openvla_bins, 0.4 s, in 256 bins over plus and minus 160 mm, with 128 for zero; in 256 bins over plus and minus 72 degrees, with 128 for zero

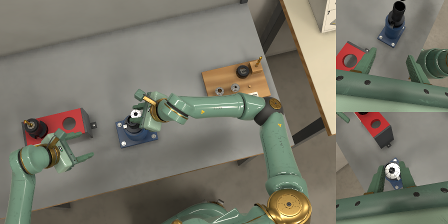R -102 6 1231, -62 7 78, 20 -95 25, 31. L -262 103 1214, 55 -14 82, 53 82 -22, 66. Camera 2240, -1 -26 -97

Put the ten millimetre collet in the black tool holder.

117 139 152 128 128 128 49 128 128 128 128 128 128 153
